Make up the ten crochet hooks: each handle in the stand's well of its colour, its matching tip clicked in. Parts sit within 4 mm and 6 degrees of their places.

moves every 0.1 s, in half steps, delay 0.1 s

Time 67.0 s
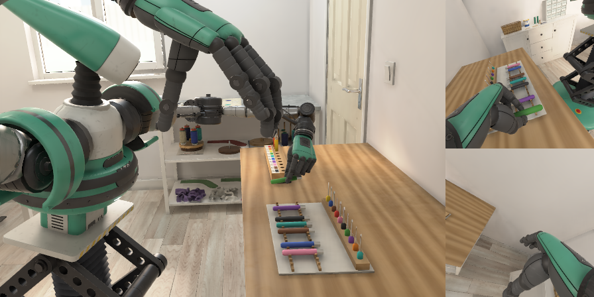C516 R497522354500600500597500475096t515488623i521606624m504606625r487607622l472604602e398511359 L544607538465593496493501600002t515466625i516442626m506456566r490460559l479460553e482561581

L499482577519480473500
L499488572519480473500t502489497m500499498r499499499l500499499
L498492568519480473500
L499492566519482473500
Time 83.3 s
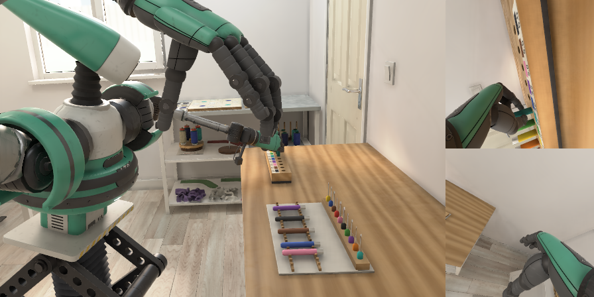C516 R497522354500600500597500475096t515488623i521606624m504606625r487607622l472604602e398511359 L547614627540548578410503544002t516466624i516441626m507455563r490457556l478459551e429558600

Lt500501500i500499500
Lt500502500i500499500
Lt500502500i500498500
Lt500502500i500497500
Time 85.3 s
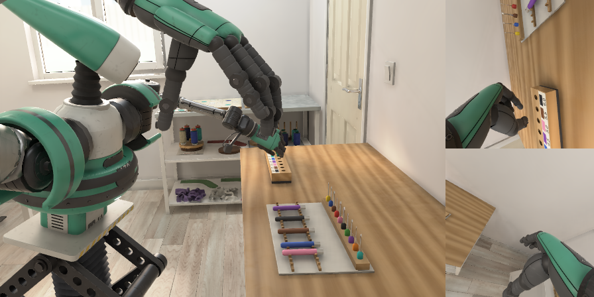C516 R497521354500600500597499475096t515488623i521606624m504606625r487607622l472604602e397511359 L541605585537570561420490560007t515469624i515436626m506457574r490459566l478460559e428548600

L502496403481520529500
L503496407481520529500
L502494409481520527500
L501494411481518527500
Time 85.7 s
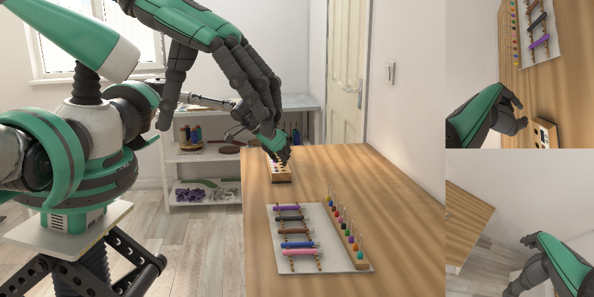C516 R497522354500600500597500475096t515488623i521606624m504606625r487607622l472604602e398511359 L541605564529584546433483573007t515469624i515436626m506457574r490459566l478460559e438547600

L502496413481518529500
L504496414481520529500
L504496414481520527500
L504496414481518527500
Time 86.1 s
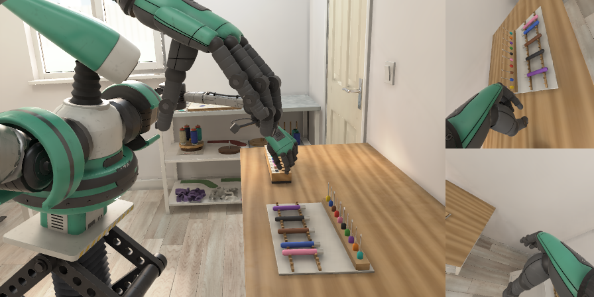C516 R497522354500600500597499475096t515488623i521606624m504606625r487607622l472604602e397511359 L541605547518593533446482582007t515469624i515436626m506457574r490459566l478460559e452550598

L502498413481518527500
L502498413481520527500
L503498412481520529500e575510460
L506498410481518529500
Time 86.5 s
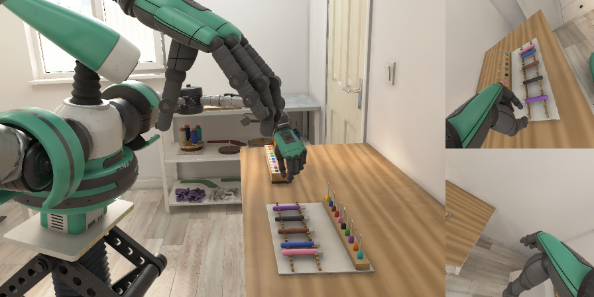C516 R497522354500600500597499475096t515488623i521606624m504606625r487607622l472604602e397511359 L541604526500599516464485592007t515469624i515436626m506457574r490459566l478460559e467554592

L504496410481518527500
L503500407481520527500
L505500401481520527500
L504500397481520527500
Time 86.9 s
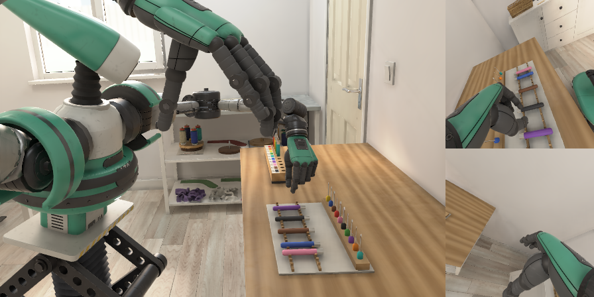C516 R497522354500600500597499475096t515488623i521606624m504606625r487607622l472604602e397511359 L542604506481598504481492598007t515469624i515436626m506457574r490459566l478460559e482557581

L504502393483518528500e563520417
L504506393484516526500e560518409
L504514393485516522500e550522406
L502528398486514520500e541530402
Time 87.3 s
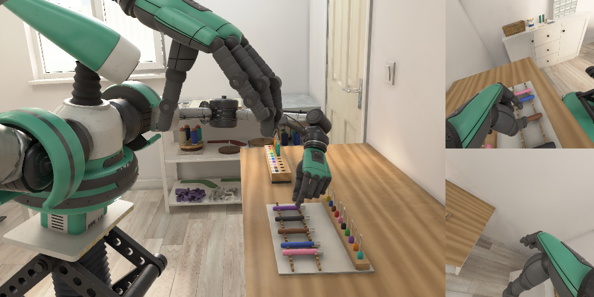C516 R497522354500600500597500475096t515488623i521606624m504606625r487607622l472604602e398511359 L542605483462592496495502600007t515469624i515436626m506457574r490459566l478460559e496561563

L500540415488512515500e528528412
L500546442492508510500e514528435
L500544470496502505500
L500534489
